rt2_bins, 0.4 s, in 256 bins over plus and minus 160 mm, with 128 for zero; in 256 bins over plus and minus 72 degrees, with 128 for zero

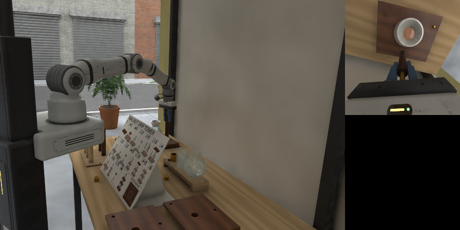R 803 55 869, 0 0 -100, 14 99 0, 23. Base. Camera -591 -984 1293, 79 57 -22, 59 -81 3

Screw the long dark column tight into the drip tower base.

0 128 128 128 128 127 52 215 128 128 128
